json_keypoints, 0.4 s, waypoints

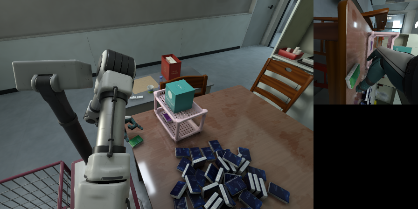R 449 351 799, 38 -71 -59, 88 48 0, 63, tips 15 -6 124, 15 100 125, 6 44 74, -10 40 66. Camera 366 -182 1451, 29 71 -65, 92 -39 -1
{"arm": {"points": [403.0, 435.9, 869.7, 412.4, 330.9, 799.0, 485.5, 370.4, 798.8], "thumb": [14.9, -6.4, 124.2], "index": [15.1, 100.0, 125.4], "middle": [6.1, 43.5, 74.3], "ring": [-10.3, 40.3, 66.2]}}

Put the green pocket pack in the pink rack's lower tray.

{"arm": {"points": [395.4, 434.6, 866.8, 399.7, 329.2, 796.2, 474.3, 364.9, 795.9], "thumb": [15.6, -6.5, 124.2], "middle": [6.1, 43.6, 73.7], "ring": [-10.3, 40.3, 66.3]}}
